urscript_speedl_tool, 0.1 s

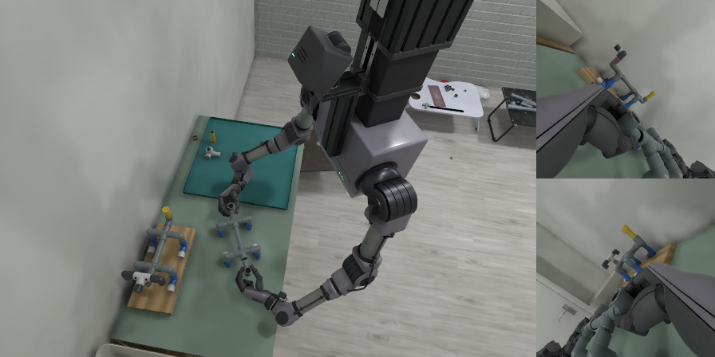R -115 1323 750, 29 0 -96, -96 0 -29, 21, tips 15 28 124, 22 63 125, 5 64 125, -12 42 57, -27 39 53. L -42 1323 497, -27 1 96, 96 2 27, 20, tips 15 -27 124, 22 -62 125, 5 -63 125, -12 -43 56, -28 -41 51. Base. Camera 1428, 2 82 57, 100 -3 0

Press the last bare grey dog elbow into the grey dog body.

speedl(in_tool([0.000, 0.000, 0.000, 0.00, 0.00, 0.00]), a=5) # right
rq_move(239) # right
set_thumb([0.000, 0.000, 0.000]) # right
set_index([0.000, 0.000, 0.000]) # right
set_middle([0.000, 0.000, 0.000]) # right
set_ring([-0.001, 0.006, -0.011]) # right
set_little([-0.001, 0.009, -0.014]) # right
speedl(in_tool([0.000, 0.000, 0.027, -0.04, 0.01, -0.13]), a=5) # left
rq_move(240) # left
set_thumb([0.000, 0.000, 0.000]) # left
set_index([0.000, 0.000, 0.000]) # left
set_middle([0.000, 0.000, 0.000]) # left
set_ring([0.000, 0.000, 0.000]) # left
set_little([0.000, 0.000, 0.000]) # left
set_base([0.000, 0.000, 0.00])
